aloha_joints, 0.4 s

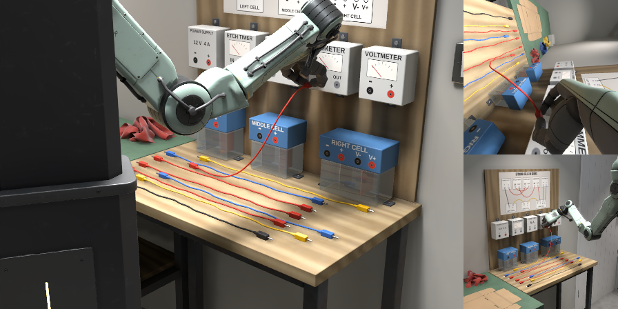R joints 77 33 87 48 -89 -109, 386 -620 267, 35 -60 -72, 86 50 0, 0, tips 22 43 128, 25 69 130, 8 54 76, -14 52 67. Torso joints 758. Base. Camera -955 -41 592, 91 -26 -33, -27 -96 0
[1.349, 0.585, 1.518, 0.837, -1.557, -1.911, 0.00, 0.022, 0.043, 0.128, 0.025, 0.069, 0.130, 0.008, 0.054, 0.076, -0.014, 0.052, 0.067, 0.758, 0.000, 0.000, 0.000]

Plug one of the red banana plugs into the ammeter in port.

[1.362, 0.457, 1.697, 0.761, -1.533, -1.797, 0.00, 0.023, 0.050, 0.125, 0.026, 0.061, 0.126, 0.008, 0.054, 0.076, -0.014, 0.052, 0.067, 0.757, 0.000, 0.000, 0.000]
